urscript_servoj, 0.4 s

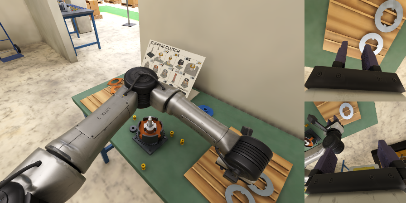R joints 129 7 -104 66 -52 99 -123, 534 1 437, 0 0 -100, 0 -100 0, 94. L joints 96 33 -100 110 -109 85 96, 536 132 136, 34 13 -93, 31 -95 -2, 34. Torso joints 305. Base. Camera 204 72 613, 39 65 -65, 86 -52 0
servoj([2.2456, 0.1266, -1.8163, 1.1472, -0.9041, 1.7234, -2.1531]) # right
rq_move(0) # right
servoj([1.6778, 0.5833, -1.7495, 1.9200, -1.8977, 1.4783, 1.6841]) # left
rq_move(162) # left
set_torso([0.305])
set_base([0.000, 0.000, 0.0000])

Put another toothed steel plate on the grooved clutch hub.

servoj([2.2461, 0.1261, -1.8156, 1.1454, -0.9036, 1.7241, -2.1537]) # right
servoj([1.5754, 0.4821, -1.7816, 1.7780, -1.8972, 1.3889, 1.6899]) # left
set_base([0.000, 0.000, 0.0001])
